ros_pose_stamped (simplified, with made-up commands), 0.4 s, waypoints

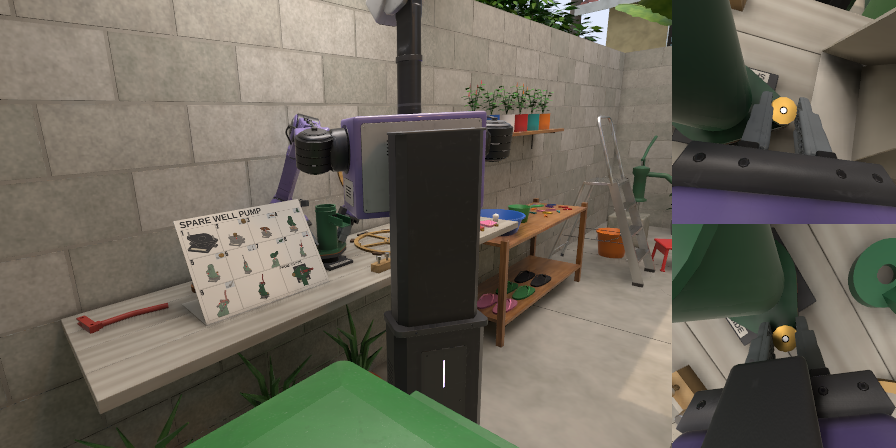R 495 115 884, -7 43 -90, 99 17 0, 27. L 419 240 885, -58 -44 -69, -60 80 0, 27. Base. Camera -929 364 1282, 96 -16 -23, -17 -98 -5
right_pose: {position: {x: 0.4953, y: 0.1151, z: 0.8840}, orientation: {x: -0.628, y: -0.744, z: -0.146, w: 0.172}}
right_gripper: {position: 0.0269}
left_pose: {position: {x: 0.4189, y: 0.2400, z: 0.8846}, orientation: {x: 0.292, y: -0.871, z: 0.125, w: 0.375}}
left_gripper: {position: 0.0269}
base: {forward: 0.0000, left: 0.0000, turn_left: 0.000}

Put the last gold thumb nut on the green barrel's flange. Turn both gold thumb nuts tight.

right_pose: {position: {x: 0.4934, y: 0.1135, z: 0.8847}, orientation: {x: -0.360, y: -0.906, z: -0.084, w: 0.208}}
right_gripper: {position: 0.0389}
left_pose: {position: {x: 0.4181, y: 0.2415, z: 0.8850}, orientation: {x: 0.554, y: -0.732, z: 0.242, w: 0.314}}
left_gripper: {position: 0.0390}
